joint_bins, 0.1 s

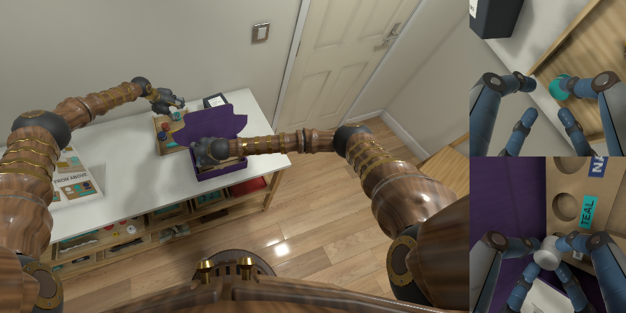R joints 27 59 -112 100 21 -56 -55, 651 107 72, 49 33 -81, -81 51 -28, 37, tips 0 -29 178, 30 -1 177, 0 28 177, -30 -1 177. L joints 34 71 -106 54 88 -38 35, 932 259 89, 40 -24 -88, -90 -28 -33, 53, tips 0 37 179, 36 0 179, 0 -36 179, -37 0 179. Torso joints 549. Base. Camera 108 -3 918, 52 -4 -86, -8 -100 0

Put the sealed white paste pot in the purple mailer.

128 128 128 128 128 128 128 30 128 128 128 128 128 128 128 128 128 128 128 128 128 128 128 128 128 128 128 70 128 128 128 128 128 128 128 128 128 128 128 128 128 128 128 128
